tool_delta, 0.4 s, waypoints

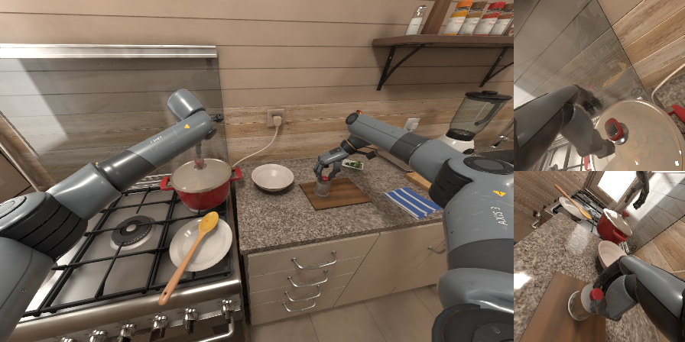R 285 424 579, -1 100 1, -99 -1 10, 16, tips 16 29 123, 25 63 125, 6 60 124, -13 40 61. L -228 294 586, -6 99 10, 44 12 -89, 62, tips 17 -7 124, 27 -86 125, 6 -86 125, -16 -86 121. Base. Head -15 34. Camera 520, 0 56 83, 100 0 0

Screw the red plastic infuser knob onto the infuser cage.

R501499506502500575484t505532487i499482493m500487494r500501496 L500500500500500500501t500500500i500500500m500500500r500500500 B500500500 E500500
